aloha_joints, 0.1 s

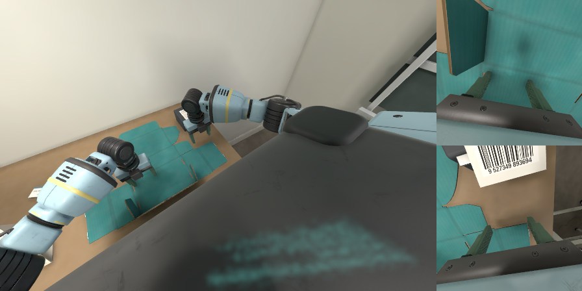R joints 76 33 -68 78 62 -91 42, 545 -244 45, 0 -5 -100, -4 -100 5, 75. L joints 75 13 -73 73 57 -89 54, 514 58 15, 0 0 -100, -4 -100 0, 74. Torso joints 474. Base. Camera 125 -43 586, 48 -35 -80, -59 -81 0
[1.311, 0.223, -1.275, 1.277, 1.003, -1.548, 0.939, 0.67, 1.331, 0.579, -1.179, 1.364, 1.082, -1.583, 0.736, 0.68, 0.474, 0.000, 0.000, 0.000]

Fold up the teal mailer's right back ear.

[1.304, 0.217, -1.282, 1.258, 0.996, -1.535, 0.934, 0.68, 1.332, 0.577, -1.179, 1.358, 1.082, -1.581, 0.732, 0.68, 0.473, 0.000, 0.000, 0.000]
